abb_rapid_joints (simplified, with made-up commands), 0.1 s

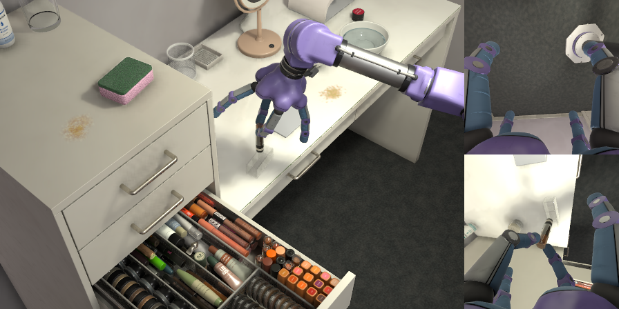R joints 39 34 64 64 -102 -73, 731 -587 95, 38 0 -93, 1 100 0, 15, tips 0 -17 179, 116 0 177, 0 18 178, -115 0 177. L joints -5 133 120 -75 77 -87, 444 406 314, 0 0 -100, 0 -100 0, 195, tips 0 110 179, 110 0 179, 0 -110 179, -110 0 179. Camera 742 462 1099, 4 -69 -73, -100 -2 -4
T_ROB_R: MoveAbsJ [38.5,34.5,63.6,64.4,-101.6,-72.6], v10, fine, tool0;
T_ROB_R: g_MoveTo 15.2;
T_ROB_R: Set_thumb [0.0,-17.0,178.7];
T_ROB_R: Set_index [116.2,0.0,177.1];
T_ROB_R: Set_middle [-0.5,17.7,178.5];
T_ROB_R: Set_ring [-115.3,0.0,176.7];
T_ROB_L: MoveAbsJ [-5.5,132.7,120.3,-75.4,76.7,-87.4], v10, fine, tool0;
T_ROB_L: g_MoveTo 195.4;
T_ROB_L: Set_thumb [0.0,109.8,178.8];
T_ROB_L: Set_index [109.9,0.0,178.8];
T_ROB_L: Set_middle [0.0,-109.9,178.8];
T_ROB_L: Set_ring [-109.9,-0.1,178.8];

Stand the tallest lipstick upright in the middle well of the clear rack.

T_ROB_R: MoveAbsJ [38.3,34.0,62.0,63.0,-99.4,-74.2], v80, fine, tool0;
T_ROB_R: g_MoveTo 0.1;
T_ROB_R: Set_thumb [0.0,-8.8,174.4];
T_ROB_R: Set_index [115.9,0.0,177.3];
T_ROB_R: Set_middle [-0.7,6.7,172.5];
T_ROB_R: Set_ring [-115.3,0.0,176.6];
